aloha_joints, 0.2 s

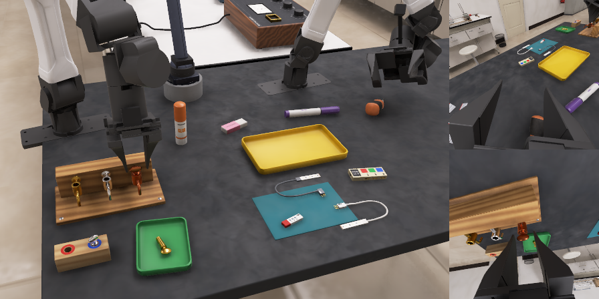R joints 19 -2 118 45 99 25, 347 -209 73, 37 -4 -93, 12 99 0, 33. L joints -59 16 125 71 24 36, 305 387 122, 68 -65 -34, -73 -61 -31, 75. Camera 983 -326 552, -74 34 -58, 40 91 1
[-1.037, 0.288, 2.188, 1.235, 0.413, 0.629, 1.00, 0.339, -0.042, 2.059, 0.781, 1.734, 0.437, 0.44]

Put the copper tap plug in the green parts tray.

[-1.037, 0.288, 2.188, 1.235, 0.413, 0.629, 1.00, 0.339, -0.042, 2.059, 0.780, 1.734, 0.437, 0.39]
